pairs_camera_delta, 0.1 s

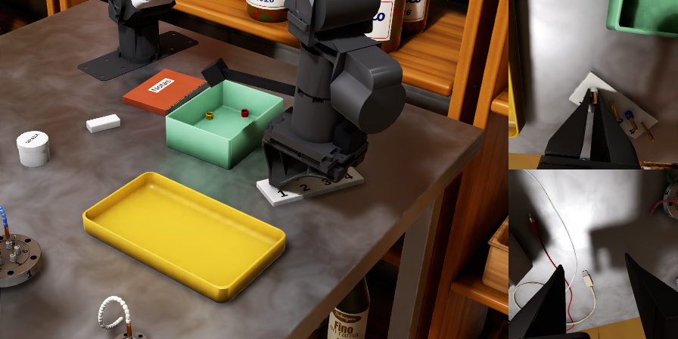R -332 88 629, -8 79 61, 69 -39 60, 75. L 27 8 936, -7 79 61, 61 -45 65, 9. Camera 547, 3 -83 -55

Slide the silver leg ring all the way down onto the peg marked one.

L: position x=+0 y=+1 z=+1 rotation rx=+0.2 ry=-0.1 rz=+0.1 grip=-3
